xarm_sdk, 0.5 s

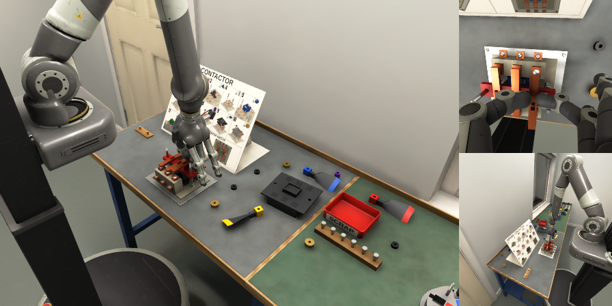R 365 -98 99, -1 12 -99, 6 -99 -12, 6, tips 0 -18 159, 30 100 175, 0 11 161, -30 95 176. Base. Camera -154 -890 831, 52 60 -60, 75 -66 -1
arm.set_servo_cartesian([364.9, -98.4, 98.7, -173.3, -0.1, 3.5])
arm.set_gripper_position(33)
arm.move_thumb(0.0, -18.4, 158.8)
arm.move_index(30.3, 99.5, 174.8)
arm.move_middle(0.0, 10.9, 160.7)
arm.move_ring(-30.3, 94.8, 175.7)
base.move(0.0, 0.0, 0.0)

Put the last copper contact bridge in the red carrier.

arm.set_servo_cartesian([365.4, -98.0, 85.3, -174.0, 0.1, 3.5])
arm.set_gripper_position(0)
arm.move_thumb(0.0, -8.3, 152.5)
arm.move_index(30.3, 99.3, 174.9)
arm.move_middle(0.0, -4.8, 151.4)
arm.move_ring(-30.3, 94.4, 175.8)
